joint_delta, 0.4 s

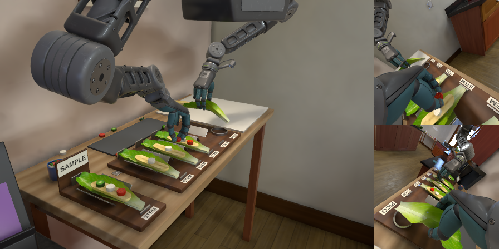R joints 20 74 -74 127 77 -36 -60, 213 -189 118, 0 1 -100, -15 99 1, 34, tips 15 19 125, 24 69 125, 6 69 125, -10 41 65. L joints -15 52 -53 130 40 -50 -43, 126 83 96, -1 0 -100, 11 99 0, 14, tips 16 -31 124, 23 -61 125, 6 -60 125, -10 -41 59. Torso joints 582. Base. Camera -430 745 479, 57 -73 -37, -78 -62 2

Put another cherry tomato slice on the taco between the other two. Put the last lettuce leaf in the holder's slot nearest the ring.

R489365493514302433700498t500502500i500499500m500499500r500500500 L500500500500501501500486t499493498i500502499m500504498r500500501 B500500500
